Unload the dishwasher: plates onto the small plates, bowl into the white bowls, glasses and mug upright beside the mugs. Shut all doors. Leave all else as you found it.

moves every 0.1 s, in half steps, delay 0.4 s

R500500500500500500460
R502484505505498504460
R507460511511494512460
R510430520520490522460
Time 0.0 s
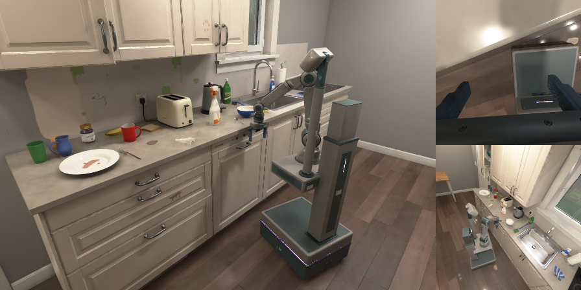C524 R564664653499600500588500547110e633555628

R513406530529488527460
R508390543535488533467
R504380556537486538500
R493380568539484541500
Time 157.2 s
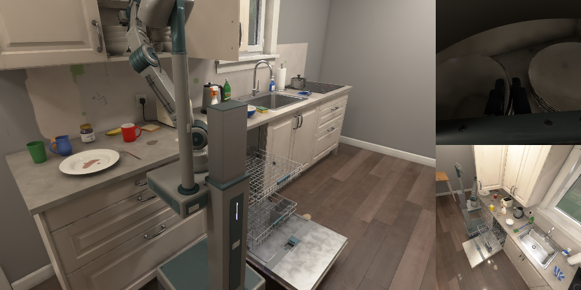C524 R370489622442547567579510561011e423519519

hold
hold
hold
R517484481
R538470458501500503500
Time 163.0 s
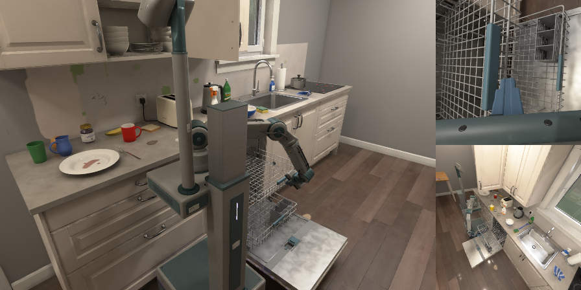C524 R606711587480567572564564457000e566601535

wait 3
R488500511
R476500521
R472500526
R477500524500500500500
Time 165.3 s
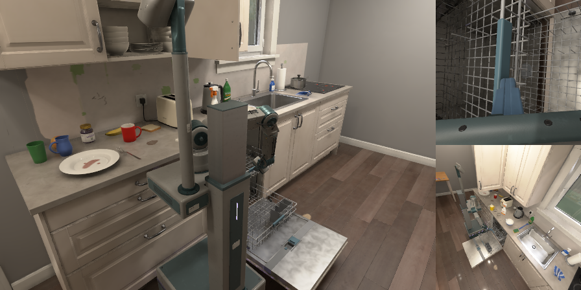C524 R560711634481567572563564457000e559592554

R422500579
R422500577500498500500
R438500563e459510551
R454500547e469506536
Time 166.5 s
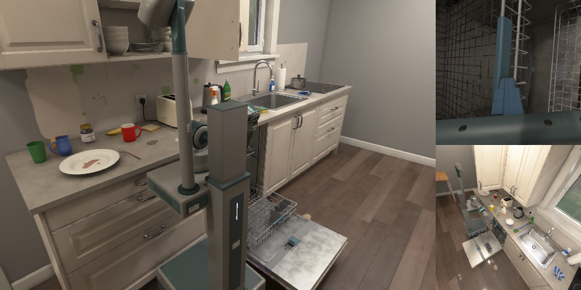C524 R525711668480567572564564457000e541597580

R501502498
hold
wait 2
R523500476
R549500449e538494458
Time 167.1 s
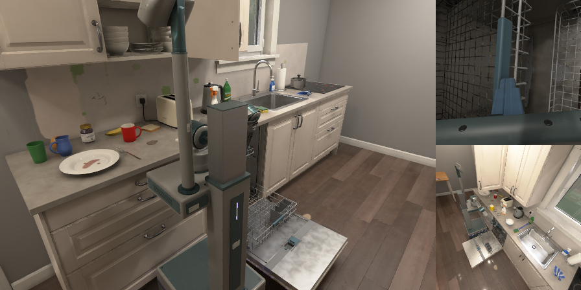C524 R525711668480567572563564457000e541597580

R575500424500502500500e557496433
R585500413497502501500
R594504408498504499500
R599504405
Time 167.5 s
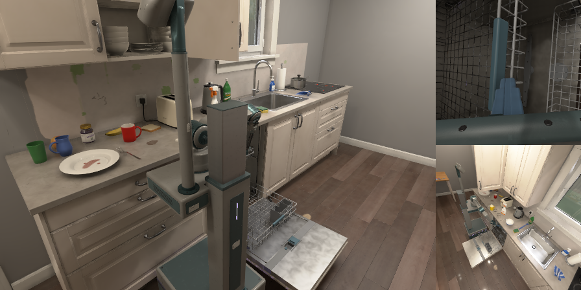C524 R530711663481567572564564457000e544596576

R597506403498506499500e538492435
R598508401496506499500e532490437
R596510400496504501500
R597508403496502501500
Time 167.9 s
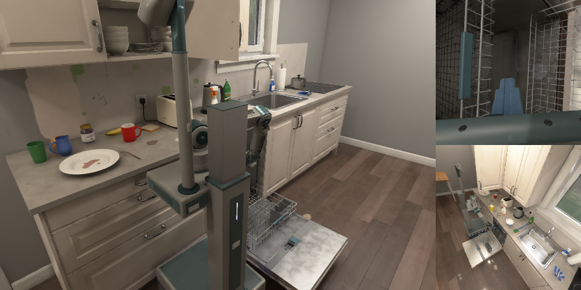C524 R546712647483568572563564455000e553595565

R596510402498504499500
R597510403
R598510401501504498500
R597508403498504499500
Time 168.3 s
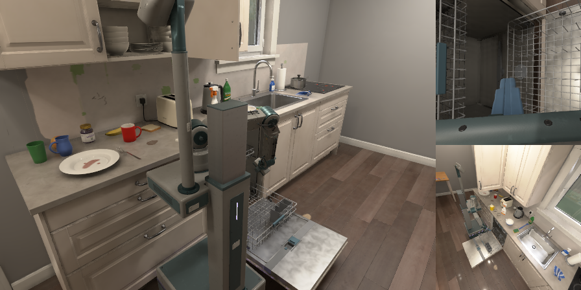C524 R569714624485570570561562452000e561593551

R594510406
R588510410497502501500
R572510426
R555506445
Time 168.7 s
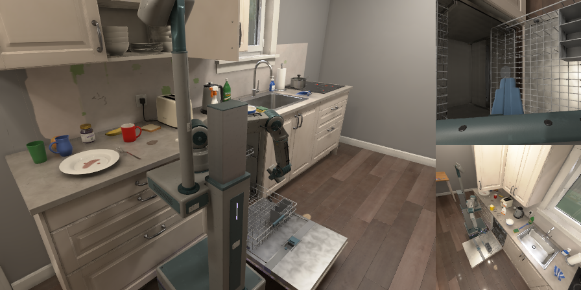C524 R590716604487570570561562450000e564595541

R529502472
R512500489
hold
hold
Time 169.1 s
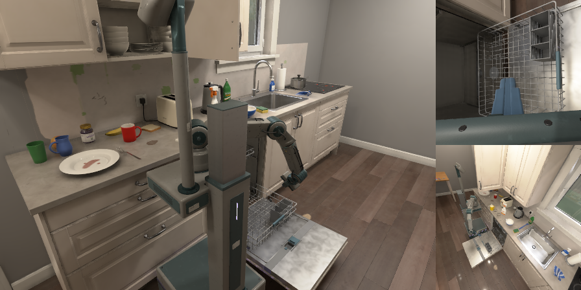C524 R605717588487571570560562449000e566602535

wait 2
R499500502
hold
R497498501
hold
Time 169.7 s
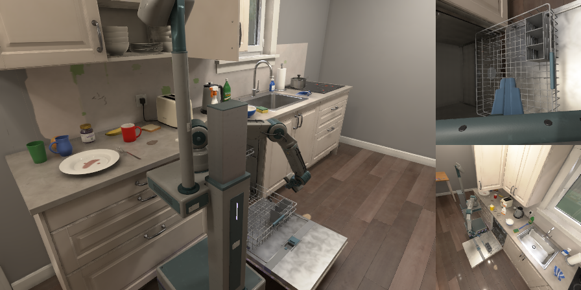C524 R606718587487571570560561449000e566603534

hold
hold
R500502500e499502502
R500508500e499508502
R500516500e500516500
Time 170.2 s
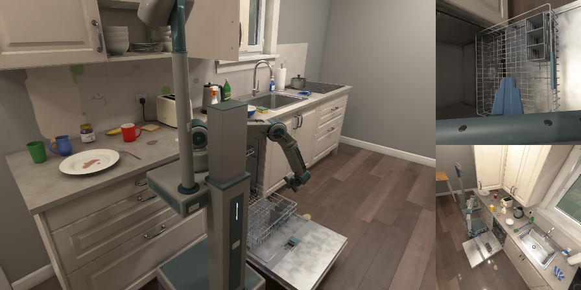C524 R606717587487571570560561449000e566602534

R500524500e500524500
R500530500e500530500
R500538500e500538500
R500546500e500546500
R500552500e500552500
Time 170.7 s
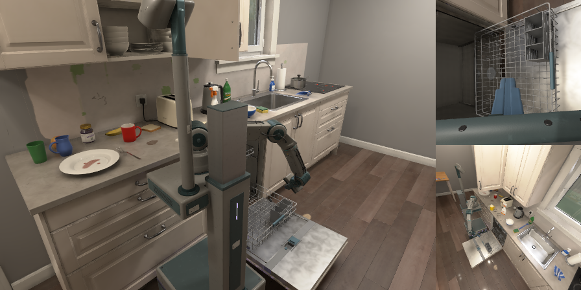C524 R606720587487571570560561449000e566604535

R500558500e500558500
R500558500e500558500
R500550500e500550500
R500546500e500546500
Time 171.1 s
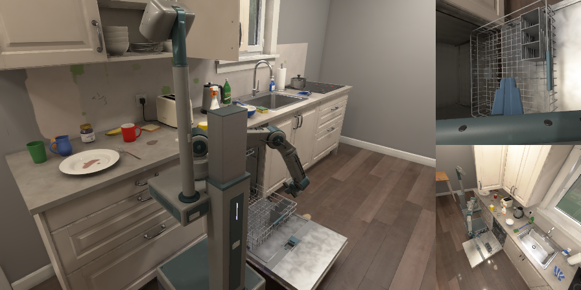C524 R606730587487571570560561449000e566615535

R500546500e500546500
R500548500e500546500
R500546500e500546500
R500546500e500546500
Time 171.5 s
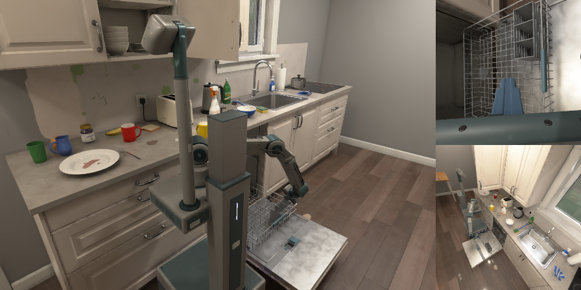C524 R606740587487571570560561449000e566624535

R500546500e500546500
R500548500e500548500
R500548500e500548500
R500548500e500548500
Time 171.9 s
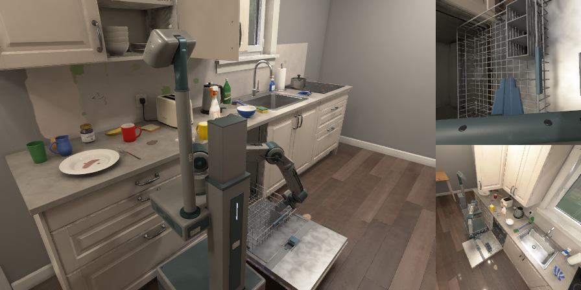C524 R606751587487571570560561449000e566636535

R500548500e500548500
R500548500e500548500
R500548500e500546500
R500546500e500544500
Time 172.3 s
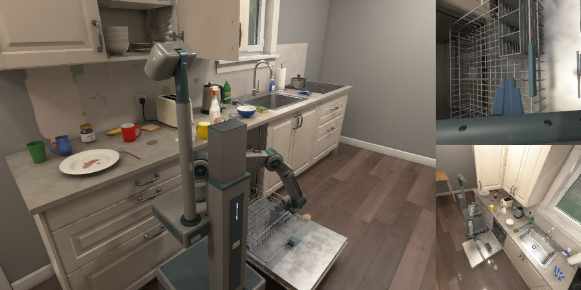C524 R606760587487571570560561449000e566644535

R500548500e500546500
R500546500e500546500
R498546499e500546500
R500540500e500540500
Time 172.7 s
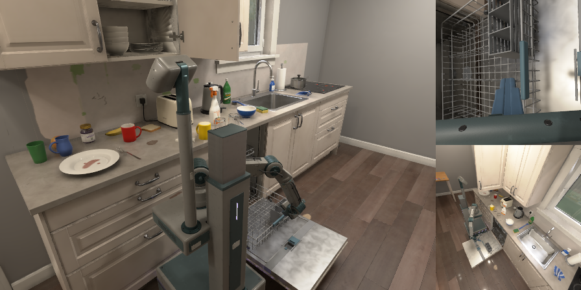C524 R606770587487571570560561449000e566654535

R500540500e500540500
R500542500e500540500
R500544500e500544500
R500546500e500546500
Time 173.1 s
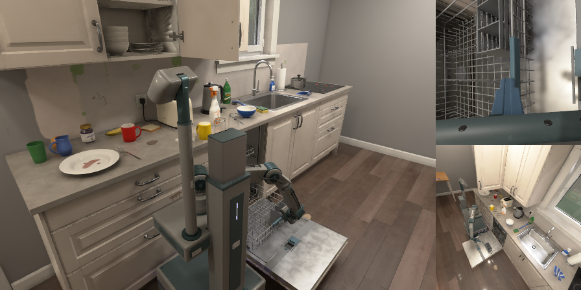C524 R606780587487571570560561449000e566665535

R500544500e500544500
R500538500e500538500
R500530500e501528498
R500522500e501522498
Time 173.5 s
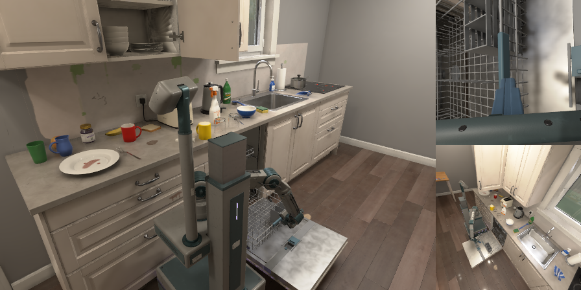C524 R606788587487571570560561449000e566672535

R500514500e499514502
hold
hold
hold
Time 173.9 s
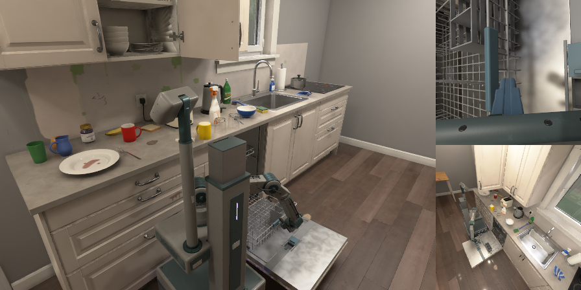C524 R606796587487571570560561449000e566680534

hold
R488500511
R478500522
R474498527
R477500524
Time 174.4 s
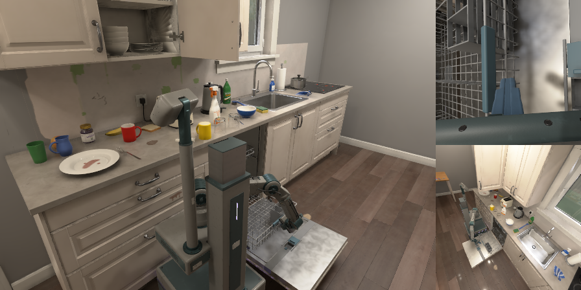C524 R606797587487571570560561449000e566682535

R471500530
R456502542
R436502562502500501500
R426502574
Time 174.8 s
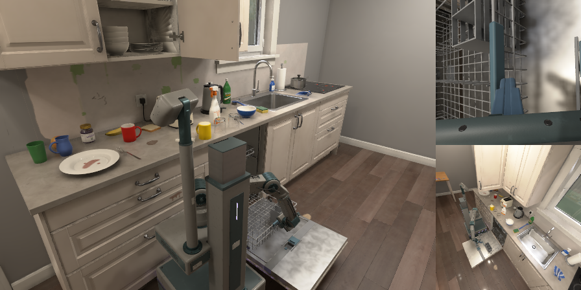C524 R602796592488571570560561448000e566679537

R417500581502498501500
R416500583502498501500
R417500581
R417500581
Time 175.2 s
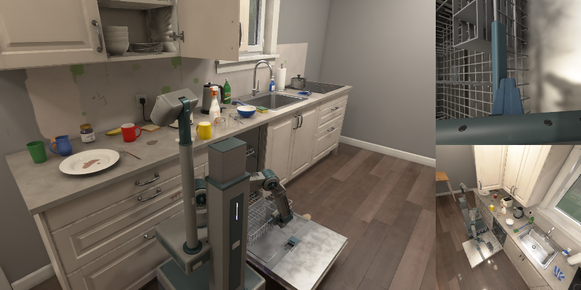C524 R593797600488570570560561448000e565677539

R417500581502498501500
R417500581
R417500581504500501500
R417500581
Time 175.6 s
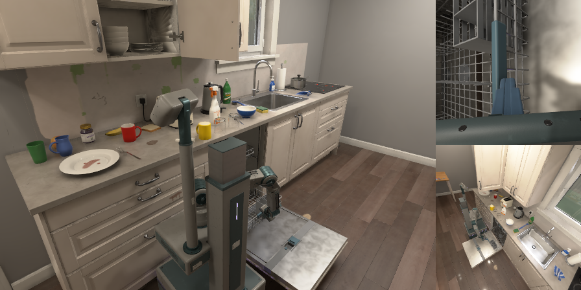C524 R574797619488570571560562449000e563675547

R419500580
R419500580502498501500
R419500580
R419500580e450506578
